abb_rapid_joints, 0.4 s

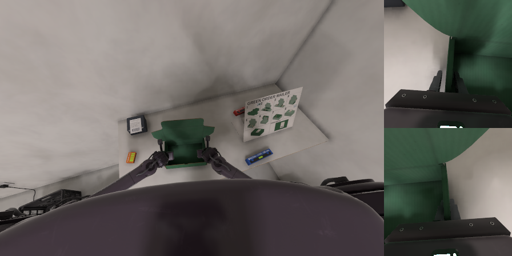R joints -3 21 -44 85 11 -49 39, 422 -117 822, 45 0 -89, 0 -100 0, 9. L joints 6 31 -57 87 2 -50 61, 422 133 823, 45 0 -89, 1 -100 0, 28. Torso joints 940. Base. Head -5 59. Camera 120 -6 1635, 51 -5 -86, -9 -100 0
T_ROB_R: MoveAbsJ [-3.3,21.1,-44.0,85.2,11.1,-48.9,38.8], vmax, fine, tool0;
T_ROB_R: g_MoveTo 9.1;
T_ROB_L: MoveAbsJ [6.1,31.2,-56.7,86.6,2.4,-49.8,60.6], vmax, fine, tool0;
T_ROB_L: g_MoveTo 28.5;
Set_torso [939.7];
Set_base [0.0,0.0,0.0];
Set_head [-5.2,58.8];

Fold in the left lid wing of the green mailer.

T_ROB_R: MoveAbsJ [-3.1,21.1,-44.9,84.3,12.4,-47.5,38.6], vmax, fine, tool0;
T_ROB_R: g_MoveTo 0.0;
T_ROB_L: MoveAbsJ [4.5,35.7,-55.5,97.7,3.3,-55.6,59.7], vmax, fine, tool0;
Set_base [0.0,-0.2,0.0];
Set_head [-5.4,58.9];
